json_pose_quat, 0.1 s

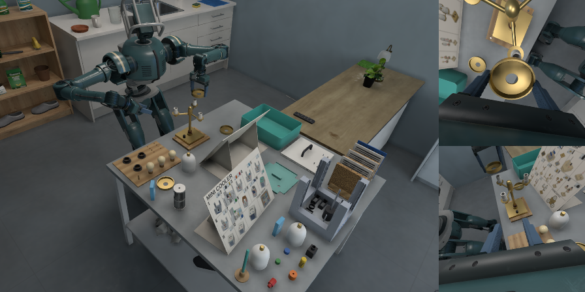R 394 -271 305, 11 81 -57, 99 -15 -1, 45. L 394 111 267, -1 0 -100, -99 -16 1, 86. Base. Camera 1527 -1063 1193, -48 61 -63, 74 67 8
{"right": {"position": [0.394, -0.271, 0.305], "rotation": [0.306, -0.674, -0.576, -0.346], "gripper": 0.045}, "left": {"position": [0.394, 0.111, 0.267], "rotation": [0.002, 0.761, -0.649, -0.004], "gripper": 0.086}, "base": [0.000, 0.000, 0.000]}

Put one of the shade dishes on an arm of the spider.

{"left": {"position": [0.395, 0.108, 0.266], "gripper": 0.077}}
